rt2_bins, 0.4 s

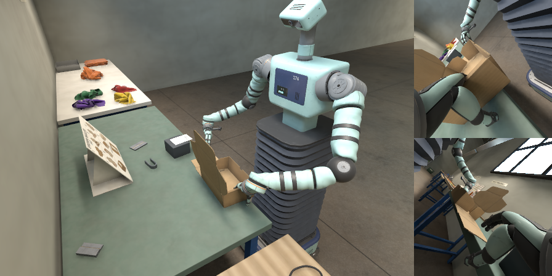R 319 -345 805, 35 50 -79, 45 65 61, 65, tips 13 0 104, 18 78 105, 4 78 105. L 407 121 800, 0 -2 -100, 2 100 -2, 48, tips 13 -9 104, 17 -70 105, 3 -70 105. Base. Camera 908 751 1576, -41 -77 -50, -87 49 -4

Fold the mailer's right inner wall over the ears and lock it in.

0 130 133 104 153 113 127 47 128 128 128 128 128 128 128 128 128 128 130 128 107 129 127 101 128 128 128 128 128 128 128 128 128 128 128 128
